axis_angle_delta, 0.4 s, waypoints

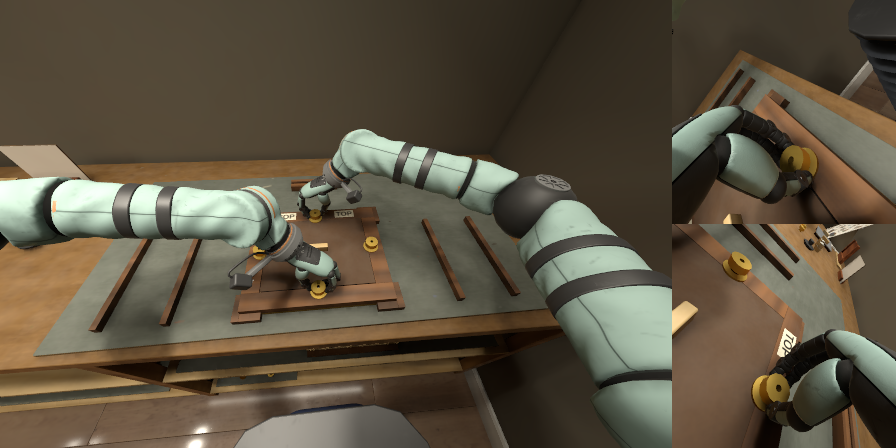R 584 0 51, 0 -1 -100, 22 97 -1, 17, tips 6 24 103, 20 54 105, 5 53 104. L 389 -1 50, 1 1 -100, 15 99 1, 18, tips 18 -23 104, 19 -57 106, 4 -50 104. Base. Camera 186 -8 460, 66 -8 -75, -9 -100 2

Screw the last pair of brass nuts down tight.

right position: 0.0 0.0 0.1; rotation: 0.02 0.01 -1.00 16.1; gripper: 0.1; thumb: 1.3 2.8 -1.1; index: -0.3 -1.6 -0.6; middle: 0.0 -1.2 -0.6
left position: -0.4 -0.1 0.0; rotation: -0.01 0.02 -1.00 14.3; gripper: 0.3; thumb: -0.4 -2.9 -1.3; index: -0.2 1.9 -0.7; middle: 0.0 0.9 -0.4
base: 0.0 0.0 0.0
